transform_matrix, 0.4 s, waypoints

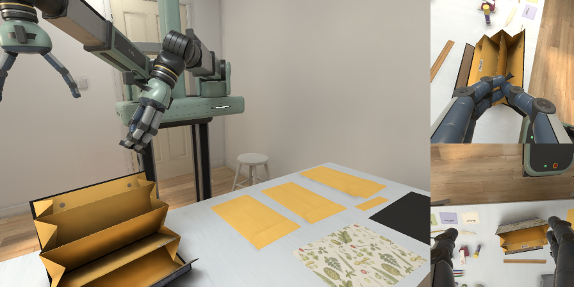R 444 -502 1126, 0 0 -100, 0 100 0, 126, tips 0 -75 146, 12 74 147, -12 74 147. L 590 -332 1014, 11 -54 -83, -97 -22 1, 0, tips 0 7 147, 12 -4 147, -12 -4 147. Camera 1100 -399 1129, -85 46 -26, 48 88 -4
right matrix: -1.000 0.000 0.000 0.444 0.000 1.000 0.001 -0.502 0.000 0.001 -1.000 1.126; gripper: 0.126; thumb: 0.000 -0.075 0.146; index: 0.012 0.074 0.147; middle: -0.012 0.074 0.147
left matrix: 0.192 -0.975 0.113 0.590 -0.809 -0.222 -0.544 -0.332 0.556 0.013 -0.831 1.014; gripper: 0.000; thumb: 0.000 0.007 0.147; index: 0.012 -0.004 0.147; middle: -0.012 -0.004 0.147

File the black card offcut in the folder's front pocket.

right matrix: -1.000 0.000 0.000 0.444 0.000 1.000 0.000 -0.502 0.000 0.000 -1.000 1.126
left matrix: -0.160 -0.978 0.133 0.600 -0.752 0.033 -0.658 -0.399 0.640 -0.205 -0.741 1.019; thumb: 0.000 -0.004 0.142; index: 0.012 0.005 0.144; middle: -0.012 0.004 0.144
